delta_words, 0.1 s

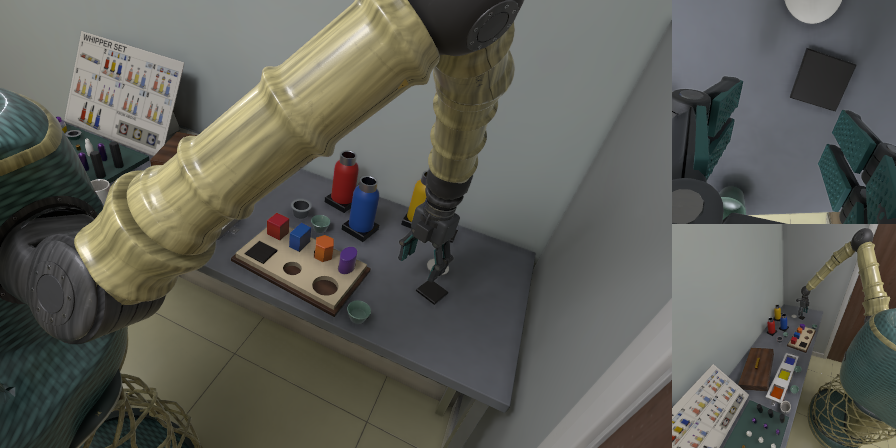R 267 669 706, 0 100 1, 70 1 -71, 72. Base. Camera 765, 7 63 77, 99 -10 0

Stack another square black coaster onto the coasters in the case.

R right 35 down 16 near 6 cw 1 tipright 1 B500500500
